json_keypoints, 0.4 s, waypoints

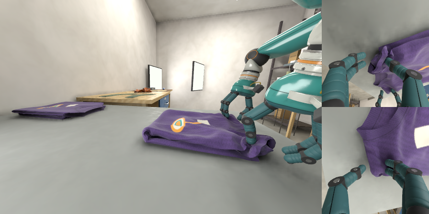R 440 -511 36, 11 22 -97, 46 86 24, 44, tips 0 -31 145, 12 30 147, -12 30 147. L 262 -337 40, 27 -14 -95, 87 46 18, 43, tips 0 31 146, 12 -30 147, -12 -30 147. Base. Head -26 12. Camera 180 -41 164, 88 -43 -21, -44 -90 0
{"right": {"points": [426.6, -536.5, 151.9, 425.2, -537.8, 27.8, 454.2, -483.2, 43.2], "thumb": [0.0, -30.8, 145.5], "index": [11.5, 29.9, 146.6], "middle": [-11.5, 30.1, 146.8]}, "left": {"points": [229.7, -320.4, 154.1, 289.3, -322.3, 45.2, 234.3, -351.7, 34.1], "thumb": [0.0, 30.8, 145.9], "index": [11.5, -29.6, 146.8], "middle": [-11.5, -29.7, 146.9]}, "base": [0.0, 0.0, 0.000], "head": [-0.453, 0.209]}

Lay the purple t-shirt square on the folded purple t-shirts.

{"right": {"points": [437.0, -525.3, 194.9, 433.0, -528.6, 70.9, 463.3, -474.1, 84.9], "thumb": [0.0, -32.3, 145.5], "index": [11.5, 31.5, 146.6], "middle": [-11.5, 30.5, 146.9]}, "left": {"points": [242.6, -312.2, 196.4, 299.0, -311.0, 85.9, 245.0, -342.4, 76.1], "thumb": [0.0, 32.4, 145.9], "index": [11.5, -31.1, 146.8], "middle": [-11.5, -31.3, 146.8]}}
